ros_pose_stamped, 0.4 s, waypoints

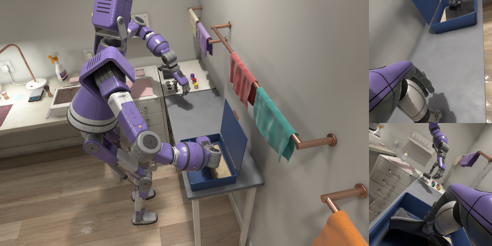R 391 -254 801, -5 42 -91, 2 91 42, 0, tips 16 38 126, 22 53 126, 4 52 126, -13 47 121. L 367 215 838, -10 9 -99, -66 73 14, 36, tips 15 -21 125, 21 -72 125, 4 -72 126, -13 -73 122. Base. Camera 232 -1137 1757, 8 75 -65, 99 -16 -6
right_pose: {position: {x: 0.3906, y: -0.2539, z: 0.8012}, orientation: {x: -0.005, y: -0.976, z: -0.215, w: 0.025}}
right_gripper: {position: 0.0000}
right_thumb: {thumb_x: 0.0155, thumb_y: 0.0380, thumb_z: 0.1259}
right_index: {index_x: 0.0218, index_y: 0.0529, index_z: 0.1264}
right_middle: {middle_x: 0.0040, middle_y: 0.0523, middle_z: 0.1262}
right_ring: {ring_x: -0.0125, ring_y: 0.0471, ring_z: 0.1212}
left_pose: {position: {x: 0.3666, y: 0.2151, z: 0.8375}, orientation: {x: 0.359, y: -0.931, z: -0.062, w: 0.030}}
left_gripper: {position: 0.0356}
left_thumb: {thumb_x: 0.0151, thumb_y: -0.0214, thumb_z: 0.1246}
left_index: {index_x: 0.0207, index_y: -0.0718, index_z: 0.1252}
left_middle: {middle_x: 0.0037, middle_y: -0.0724, middle_z: 0.1257}
left_ring: {ring_x: -0.0127, ring_y: -0.0727, ring_z: 0.1218}
base: {forward: 0.0000, left: 0.0000, turn_left: 0.000}

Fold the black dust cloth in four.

right_pose: {position: {x: 0.3900, y: -0.2816, z: 0.7907}, orientation: {x: -0.003, y: -0.980, z: -0.197, w: 0.025}}
right_thumb: {thumb_x: 0.0163, thumb_y: 0.0532, thumb_z: 0.1212}
right_index: {index_x: 0.0205, index_y: 0.0429, index_z: 0.1234}
right_middle: {middle_x: 0.0038, middle_y: 0.0484, middle_z: 0.1246}
right_ring: {ring_x: -0.0125, ring_y: 0.0470, ring_z: 0.1211}
left_pose: {position: {x: 0.3666, y: 0.2151, z: 0.8376}, orientation: {x: 0.359, y: -0.931, z: -0.062, w: 0.030}}
left_thumb: {thumb_x: 0.0152, thumb_y: -0.0215, thumb_z: 0.1246}
base: {forward: 0.0000, left: -0.0001, turn_left: 0.000}
